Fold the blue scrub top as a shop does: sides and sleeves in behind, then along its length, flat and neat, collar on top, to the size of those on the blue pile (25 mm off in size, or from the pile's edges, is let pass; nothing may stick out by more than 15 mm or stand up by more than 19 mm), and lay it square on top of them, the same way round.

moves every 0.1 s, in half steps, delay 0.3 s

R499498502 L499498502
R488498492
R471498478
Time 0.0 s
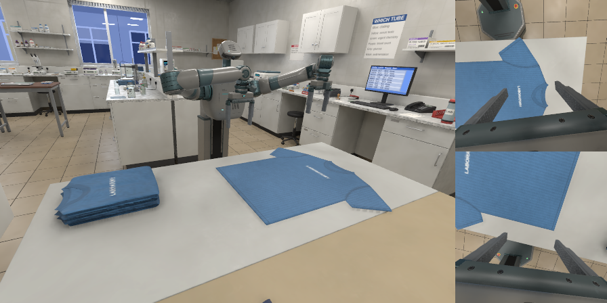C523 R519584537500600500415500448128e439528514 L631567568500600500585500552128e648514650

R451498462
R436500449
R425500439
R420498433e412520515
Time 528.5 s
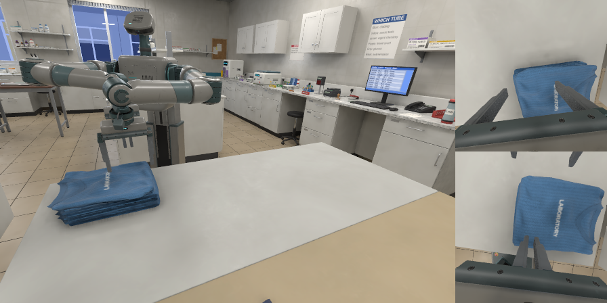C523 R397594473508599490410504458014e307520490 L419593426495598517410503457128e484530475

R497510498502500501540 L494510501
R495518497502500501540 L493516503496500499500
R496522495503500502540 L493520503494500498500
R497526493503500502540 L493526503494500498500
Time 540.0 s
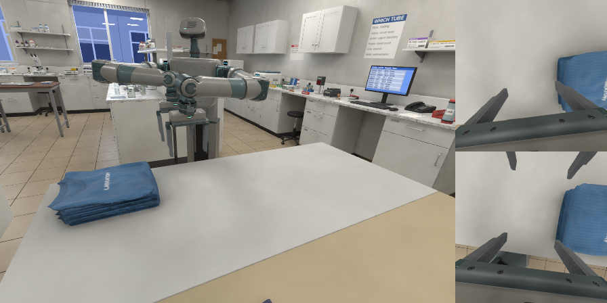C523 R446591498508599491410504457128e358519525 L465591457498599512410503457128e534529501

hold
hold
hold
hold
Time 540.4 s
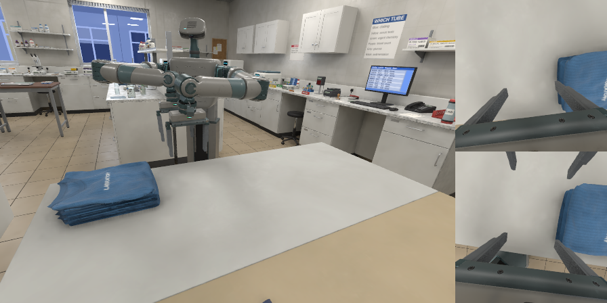C523 R446591498508599491410504457128e358519525 L465591457498599512410503457128e534529501

hold
hold
hold
hold
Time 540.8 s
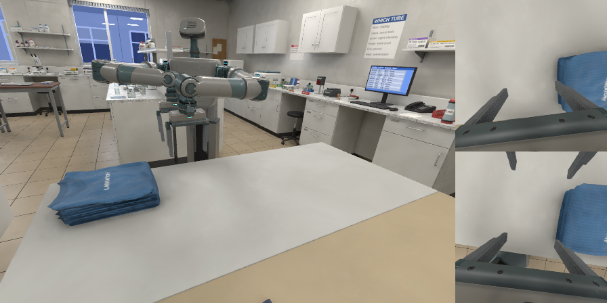C523 R446591498508599491410504457128e358519525 L465591457498599512410503457128e534529501

done
